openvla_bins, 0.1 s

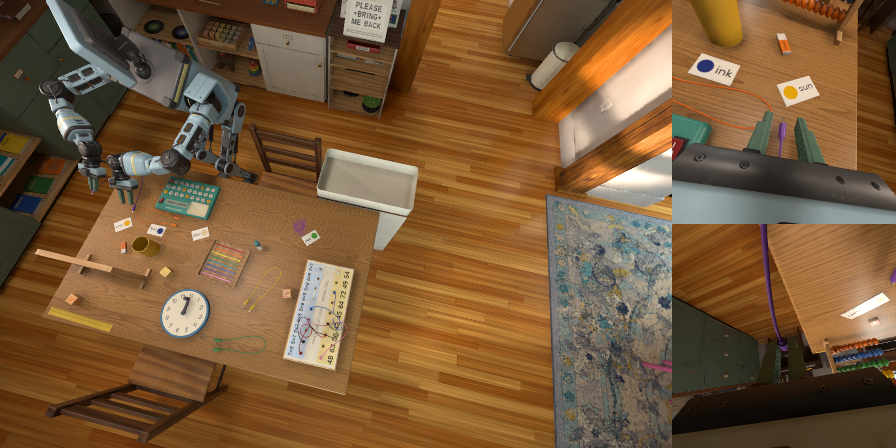R -1241 -183 1440, -28 86 42, 93 35 -9, 11. L -1067 -114 1433, -13 90 42, -99 -14 1, 32. Base. Camera 1417, 4 -34 -94

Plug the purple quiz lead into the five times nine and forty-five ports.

128 128 128 128 128 128 1 128 128 129 128 128 128 73 128 128 128
